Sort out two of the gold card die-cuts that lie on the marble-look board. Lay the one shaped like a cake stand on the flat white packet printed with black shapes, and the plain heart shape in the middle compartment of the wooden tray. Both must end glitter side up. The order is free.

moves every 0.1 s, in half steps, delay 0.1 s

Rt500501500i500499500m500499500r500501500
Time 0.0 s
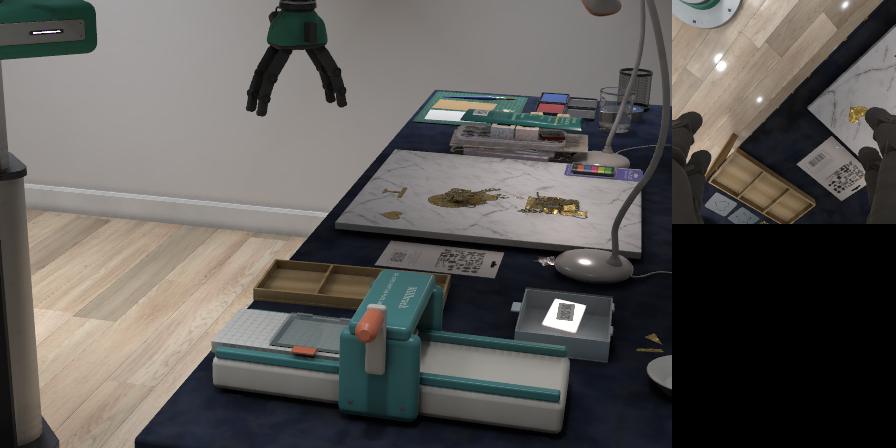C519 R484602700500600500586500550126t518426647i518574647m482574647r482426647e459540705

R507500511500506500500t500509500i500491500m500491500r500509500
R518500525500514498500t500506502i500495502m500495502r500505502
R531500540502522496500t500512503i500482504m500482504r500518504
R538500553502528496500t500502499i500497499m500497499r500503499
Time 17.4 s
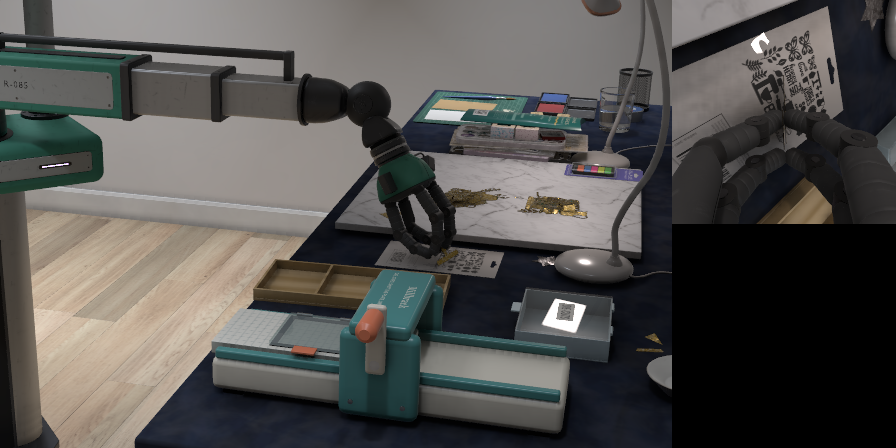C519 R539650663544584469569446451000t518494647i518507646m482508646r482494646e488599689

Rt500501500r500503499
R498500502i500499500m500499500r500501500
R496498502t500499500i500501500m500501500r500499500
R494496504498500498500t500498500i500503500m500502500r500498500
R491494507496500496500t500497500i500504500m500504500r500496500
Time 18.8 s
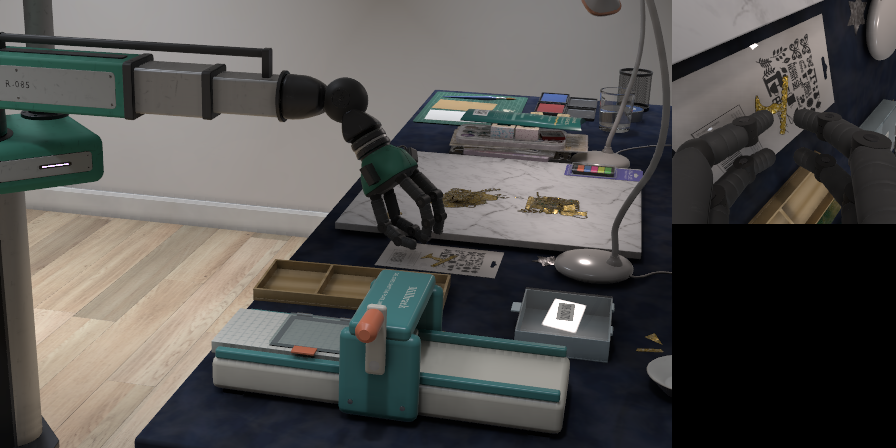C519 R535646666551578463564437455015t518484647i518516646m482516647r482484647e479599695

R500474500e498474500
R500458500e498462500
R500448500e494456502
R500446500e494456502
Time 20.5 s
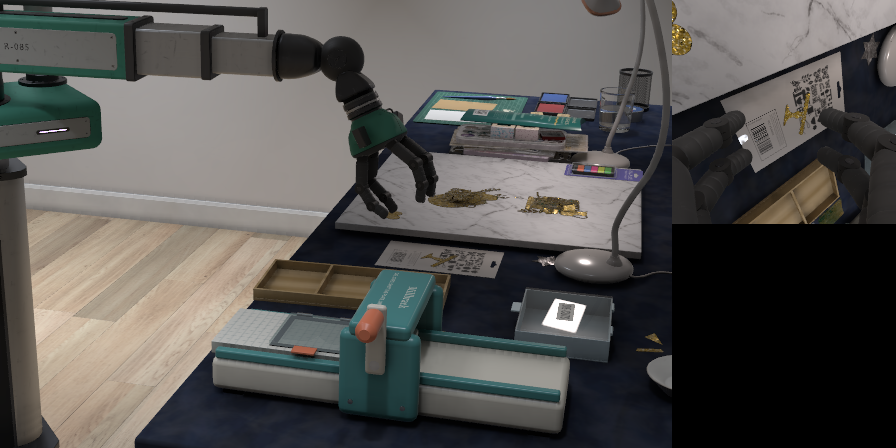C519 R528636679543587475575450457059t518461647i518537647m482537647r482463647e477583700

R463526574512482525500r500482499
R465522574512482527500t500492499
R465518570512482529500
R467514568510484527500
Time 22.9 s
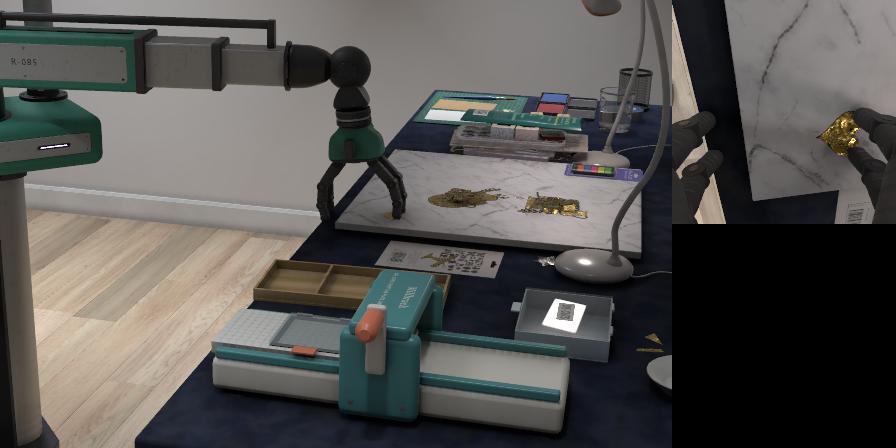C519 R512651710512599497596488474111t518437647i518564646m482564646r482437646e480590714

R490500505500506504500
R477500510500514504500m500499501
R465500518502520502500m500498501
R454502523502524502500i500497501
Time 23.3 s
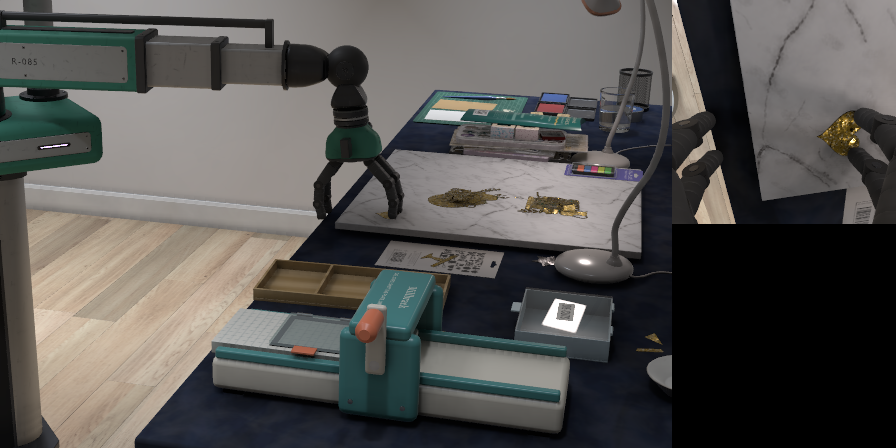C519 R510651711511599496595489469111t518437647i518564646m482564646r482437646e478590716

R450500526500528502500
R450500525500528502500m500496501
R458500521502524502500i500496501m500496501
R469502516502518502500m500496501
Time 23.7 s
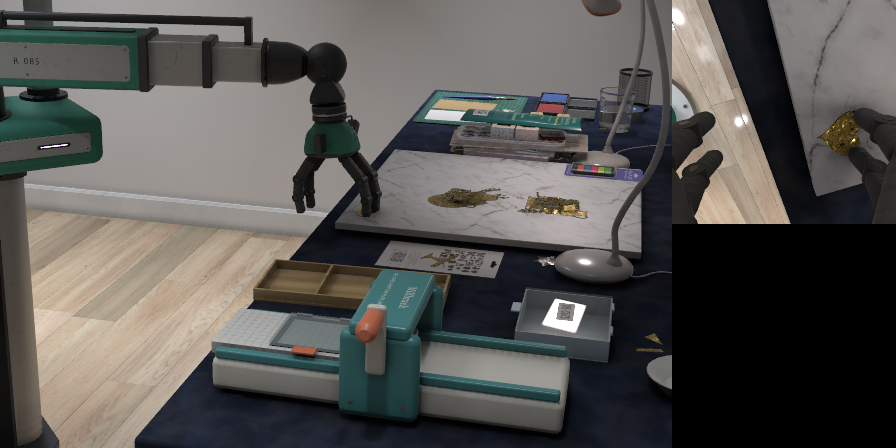C519 R500651716510599494587489452111t518437647i518564646m482564646r482437646e469590721

R481502509500512502500
R488500505500508500500
R494496504495504490500i500496501m500495501
R498492502487500481500
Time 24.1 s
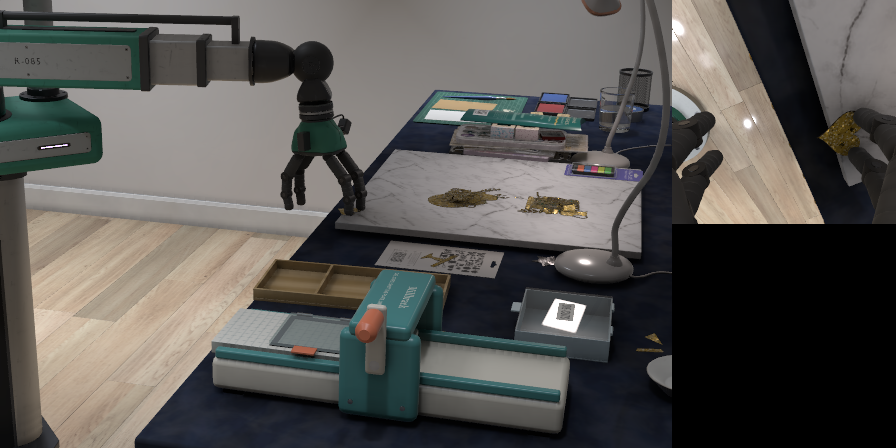C519 R495651719510599493581488443110t518437647i518564646m482564646r482437646e464590724

R498492502489500483500i500500501m500499500
Ri500502500m500502500
hold
R502500498m500503499
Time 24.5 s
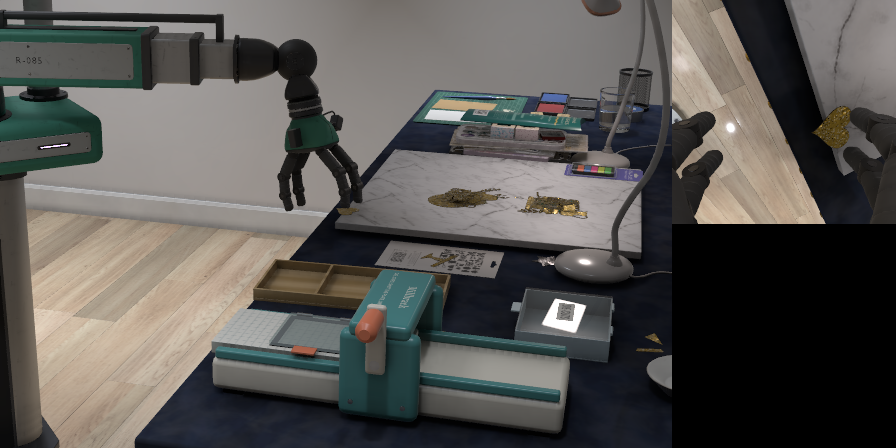C519 R495649719520597487579476444109t518437647i518562647m482560647r482437646e457590728

hold
R500500500
R500498500496500498500t500508500i500494500m500493500r500508500
R500494496493500491500t500513500i500489500m500487500r500513500
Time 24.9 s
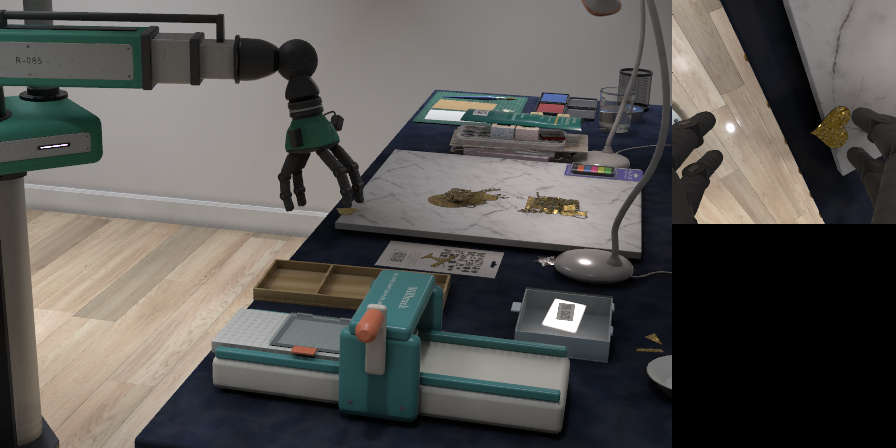C519 R495649719520597486579476444109t518437647i518563647m482563646r482437646e458590727

R501490492489500485500i500489500m500487500r500513500
R499484490485500479500t500507500i500489500m500487500r500513500
R501478488484500475500t500503500i500489500m500487500r500513500
R501474486484500475500t500503500i500489500m500487500r500513500
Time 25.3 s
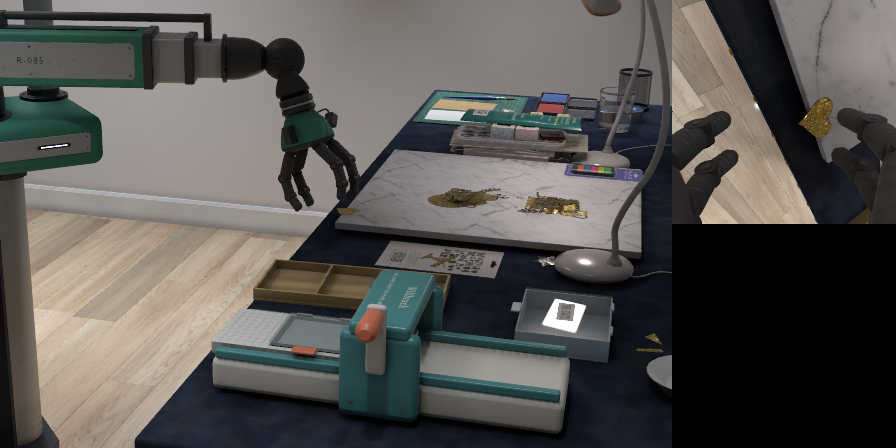C519 R495646717532592477575461447083t518450647i518550647m482547646r482453646e452590730

R501470486482500475500t500505500i500489500m500488500r500512500
R501466488482500475500t500508500i500488500m500488500r500512500
R501466490484500477500t500509500i500488500m500488500r500512500
R501470490487500481500t500510500i500488500m500488500r500512500
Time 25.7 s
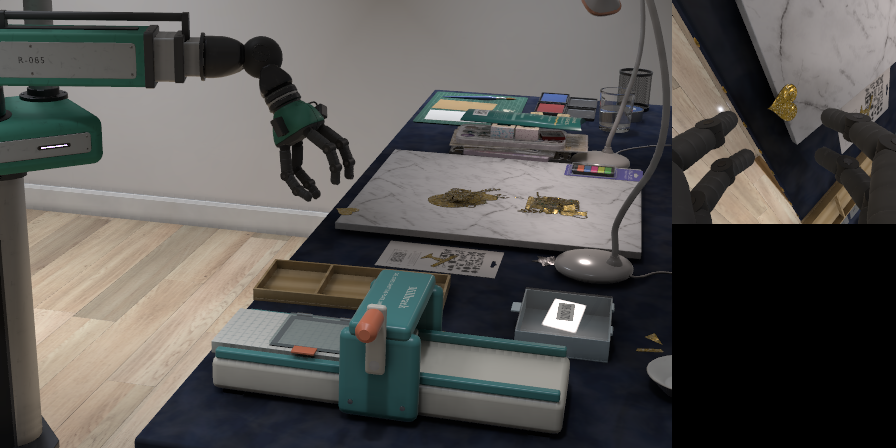C519 R496639713549580466566441454063t518457647i518536647m482533646r482468646e442590733

R501478492491500487500t500512500i500487500m500488500r500512500
Rt500512500i500487500m500489500r500511500
Rt500512500i500489500m500495500r500505500
R500498500500500500500t500513500i500494500m500495500r500504500
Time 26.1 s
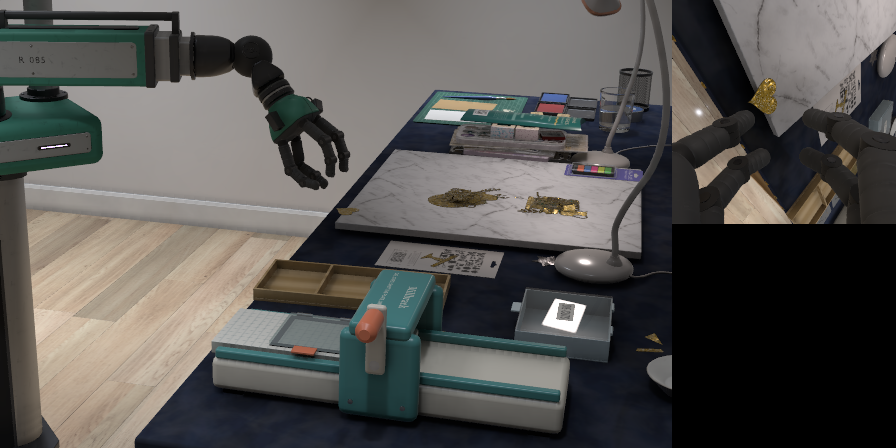C519 R496636712555574461561433457034t518471647i518521647m482519647r482481647e438590734

Rt500505500i500496499r500503500
R500500500t500508497i500485494m500485495r500515495
Rt500503500i500498500m500499500r500501500
R500504500t500508498i500491497m500491497r500508497
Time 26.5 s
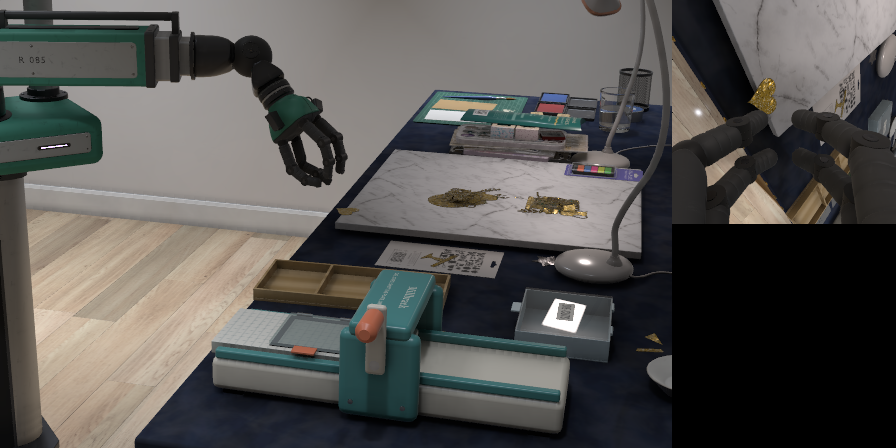C519 R496636712555574461561433457013t518482645i518511644m482511645r482489645e438590734

R500516500t500499501i500506502m500505502r500495502e500516500
R500532500t500500501m500505502r500495502e500532500
R500546500r500494502e502540498
R500554500e504544496
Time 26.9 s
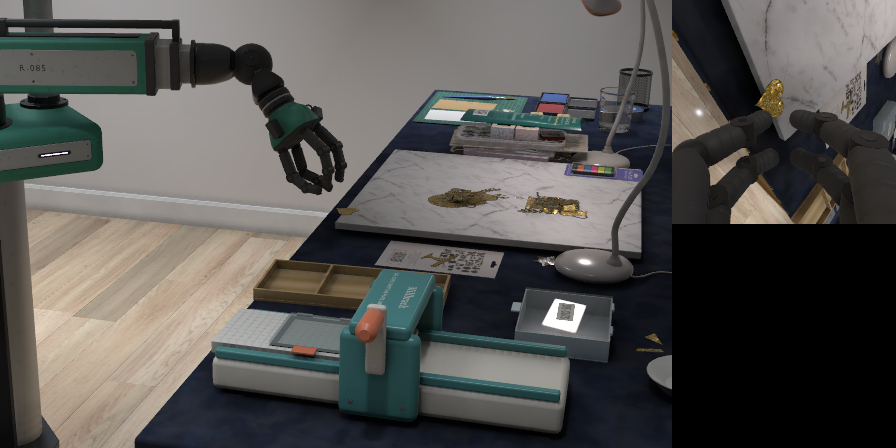C519 R496640712555574461561433457014t518483646i518514646m482514646r482486646e438593734

R500552500i500502501e504544498
R500544500e498544500
R500530500e496534502
hold
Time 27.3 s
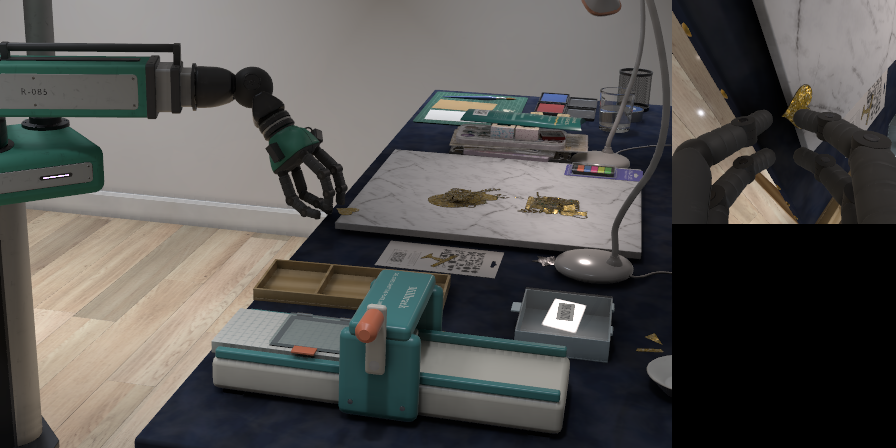C519 R496650712554575462561434457016t518484647i518516647m482516647r482484647e438604734

hold
hold
hold
R508500495
R517500489
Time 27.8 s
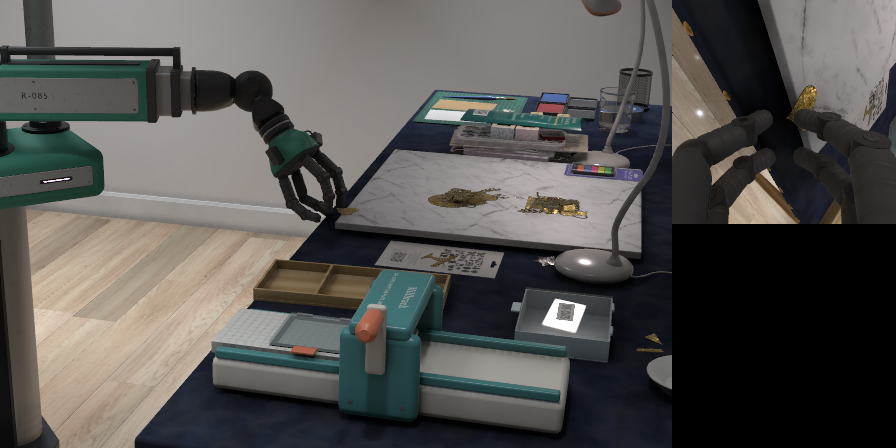C519 R496651712555574461561433457016t518484647i518516647m482516647r482484647e438605734

R521500487
R519500487
hold
R502500498
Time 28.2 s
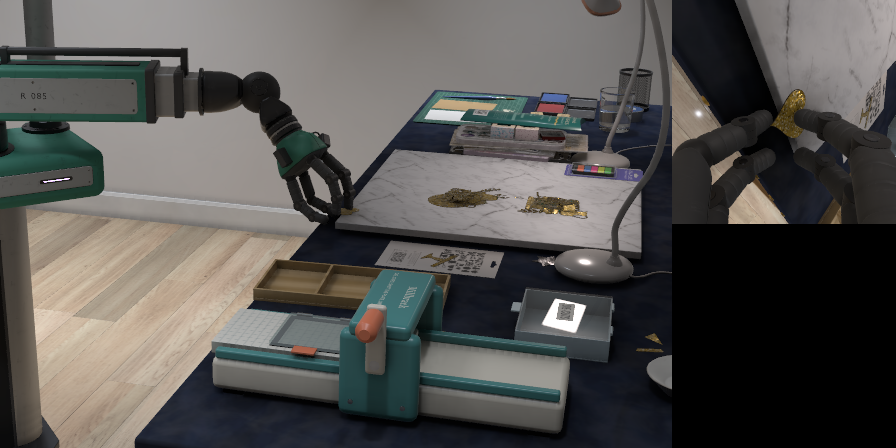C519 R500651709555574461561433457016t518484647i518516647m482516647r482484647e442605732

R500500500
hold
Rt500505500i500495500m500495500r500504500
R498498502500500498500r500505500
R498494502498500496500t500506500i500494500m500494500
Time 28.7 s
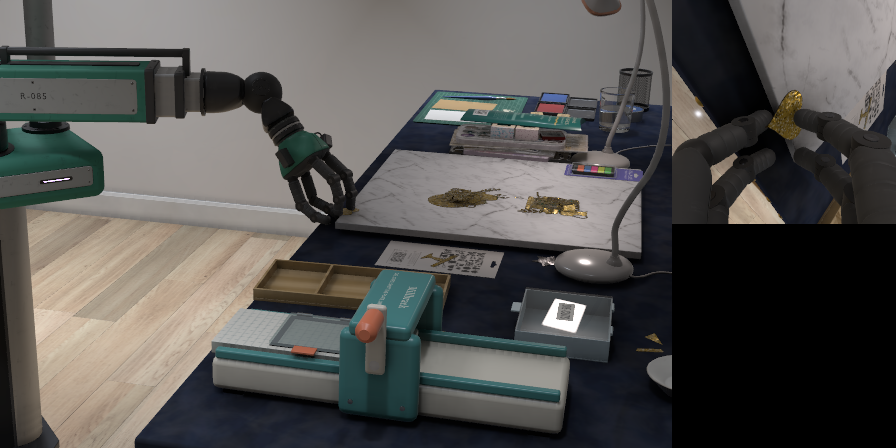C519 R501651709555574461561433457015t518485647i518515647m482515647r482485647e442605732

R498492502496500496500t500506500i500494500m500494500r500505500
R498490502496500496500t500505500i500494500m500494500r500505500
R498490500496500494500t500506500i500494500m500494500r500505500
R500490500496500494500t500500499i500500499r500505500
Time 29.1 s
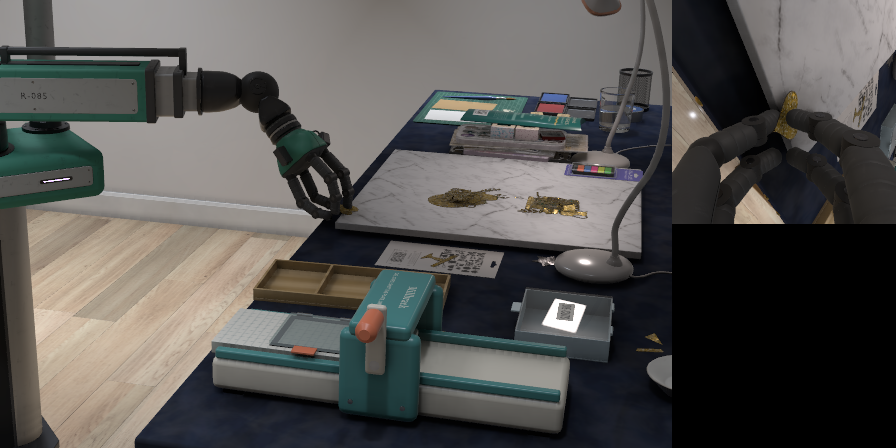C519 R500649709557572460559431459001t518492647i518509647m482508647r482491647e440605733

R502492500496500496500t500503498i500495497m500496498r500503498
R502494498
R502498498498500498500t500504499i500495499m500496498r500503498
hold
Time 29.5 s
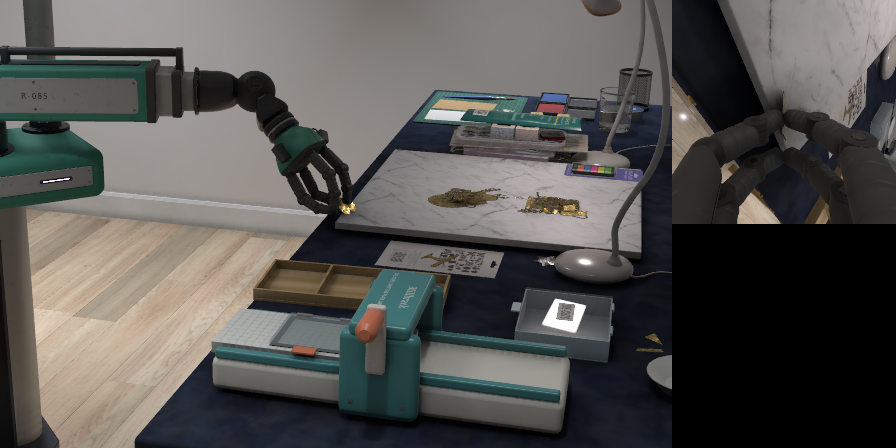C519 R501648709559569458556427460000t518493646i518507646m482506647r482492646e439605734

R500500500500500500500
hold
R500498500i500495498
R500490500e500490500
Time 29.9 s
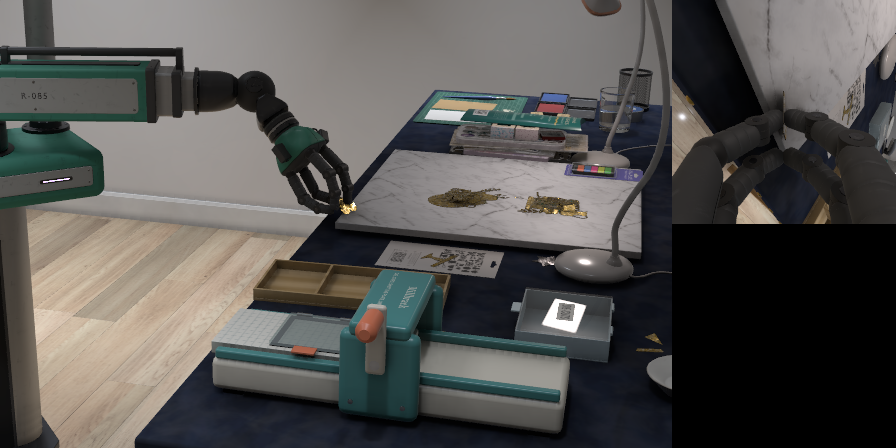C519 R501648709560569458556427461000t518494647i518507647m482505647r482492646e439605734

R500474500e500474500
R500460500e498462500
R500456500e500456500
R500464500e500464500
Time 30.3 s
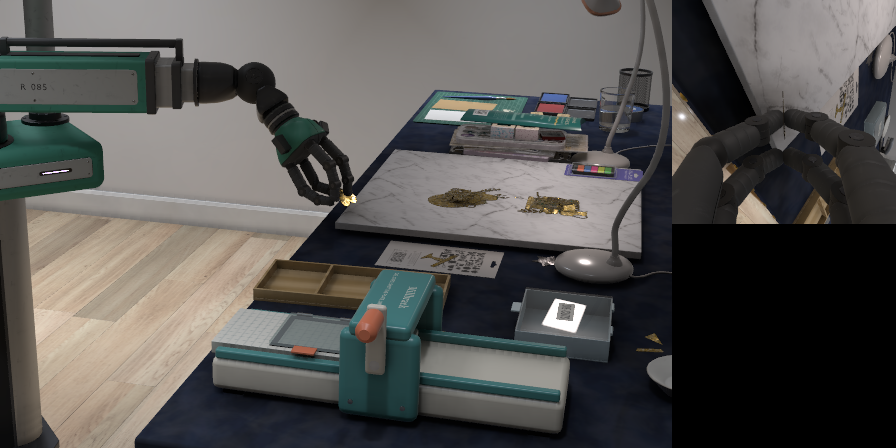C519 R501642709560569458556427461000t518494647i518507647m482505647r482492646e439600734

R500478500e500478500
hold
hold
R500502496
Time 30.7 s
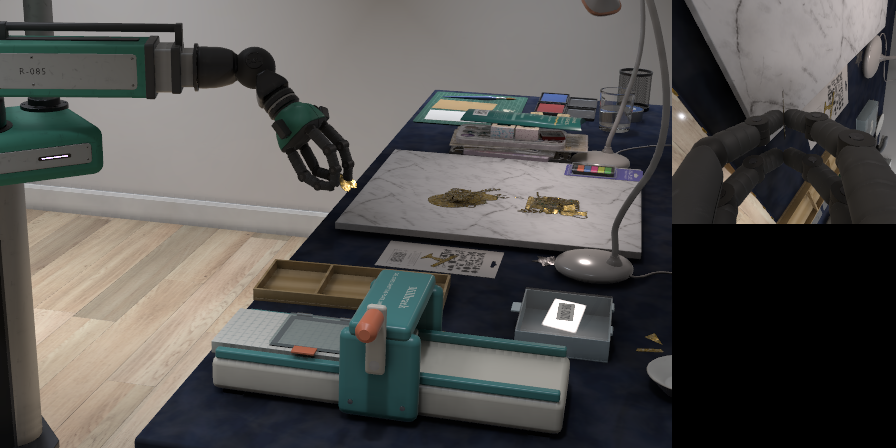C519 R501637709559569458556427461000t518494647i518507647m482505647r482492646e439595734

R502502472500496500500
R504502444502492500500
R506504418502490502500
R509504402500488502500
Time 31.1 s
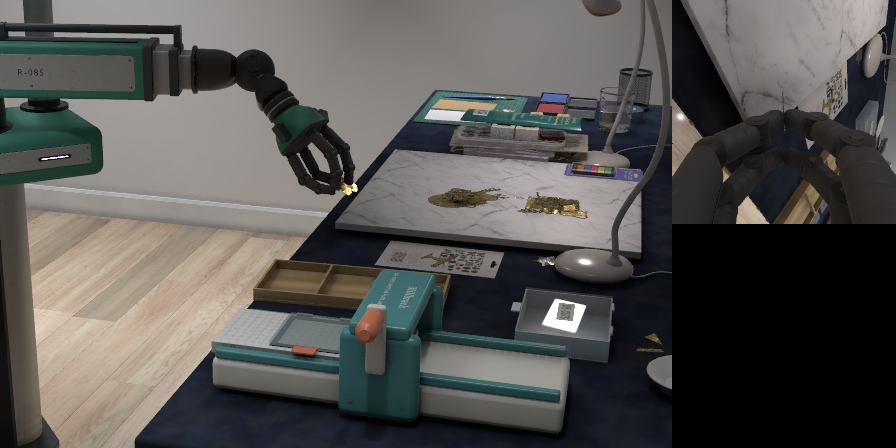C519 R501638703560569460558428462000t518494647i518507647m482505647r482492646e439595728

R510504394500486502500
R508504394502486502500
R508504394502486502500
R510504394500486502500
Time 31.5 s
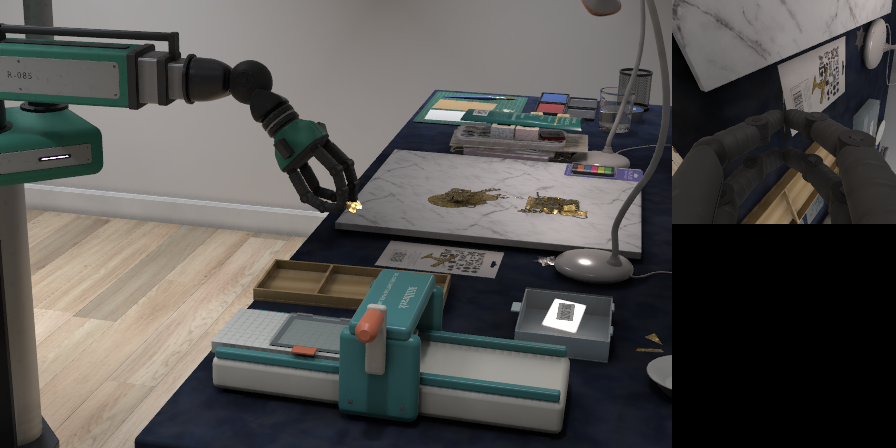C519 R503639681563571468563429467000t518494647i518507647m482505647r482492646e440595706

R510504394500486502500
R510504394500486502500
R510504394500486504500
R510506394500486504500
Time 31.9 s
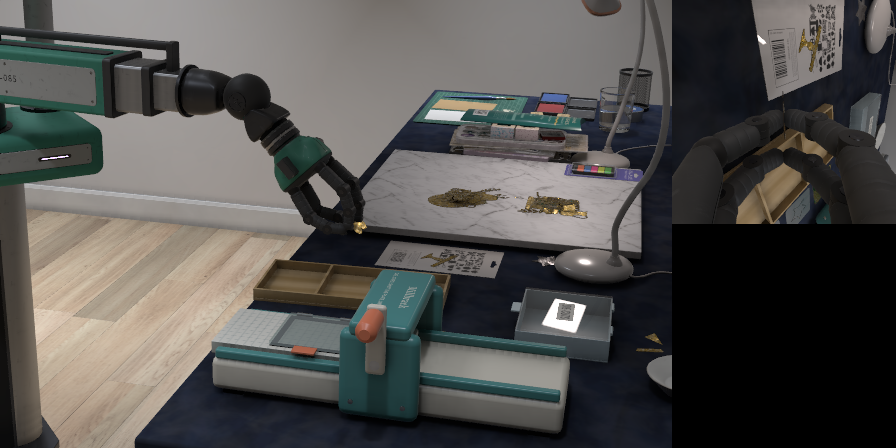C519 R505639657565572475567431473000t518494647i518507647m482505647r482492646e442595683

R510504394500486502500
R509504398500486502500
R508504414500488502500
R507504434500490502500
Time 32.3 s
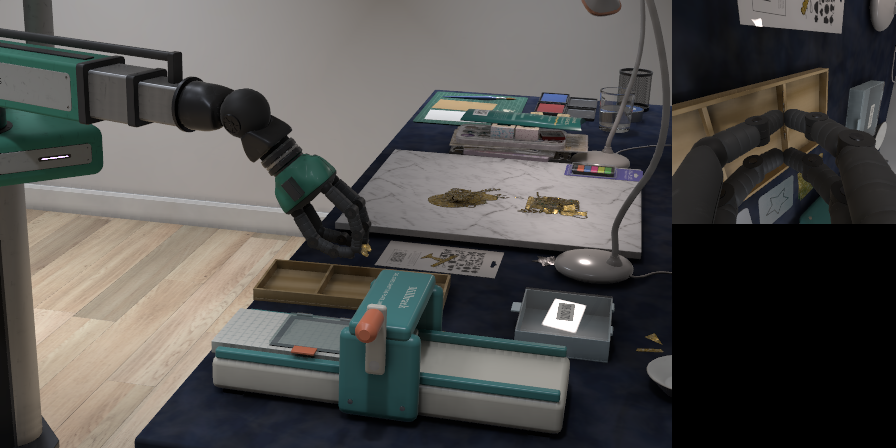C519 R507640634565574483571432481000t518494647i518507647m482505647r482492646e446595658

R503502464
hold
hold
hold
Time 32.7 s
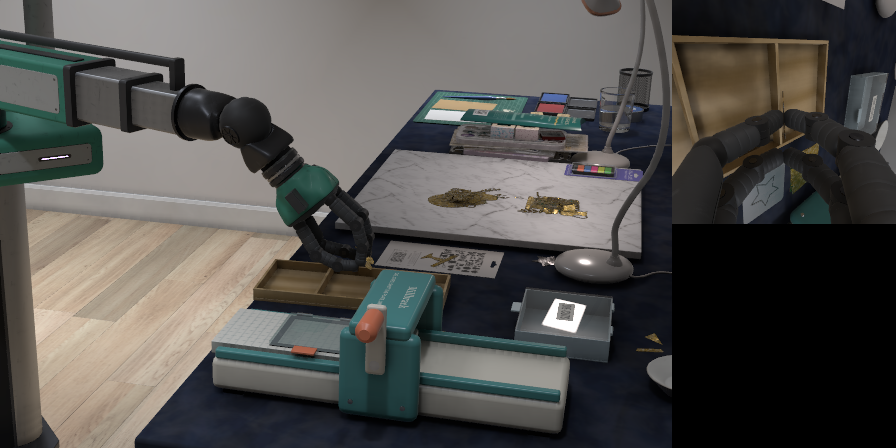C519 R508641625565574486573433484000t518494647i518507647m482505647r482492646e447595649

R502512500501500508500
R504522498503500516500
R506532498504500524500
R506534498506500528500
